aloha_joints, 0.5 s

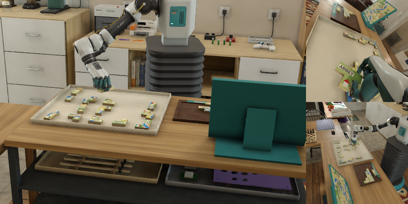R joints 19 49 99 73 -80 -35, 491 -402 54, 0 0 -100, 71 70 0, 13, tips 18 27 107, 18 65 109, 6 45 63, -10 42 56, -22 42 51. Torso joints 282. Base. Camera 2372 -313 708, -93 7 -35, 7 100 3
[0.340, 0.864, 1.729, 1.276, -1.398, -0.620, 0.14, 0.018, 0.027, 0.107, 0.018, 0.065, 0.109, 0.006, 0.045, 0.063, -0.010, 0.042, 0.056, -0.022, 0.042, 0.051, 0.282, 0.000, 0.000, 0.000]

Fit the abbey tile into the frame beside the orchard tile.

[0.469, 0.490, 1.715, 0.540, -1.426, -0.042, 0.00, 0.018, 0.036, 0.103, 0.020, 0.053, 0.103, 0.006, 0.045, 0.064, -0.011, 0.043, 0.056, -0.022, 0.042, 0.051, 0.282, 0.000, 0.000, 0.000]
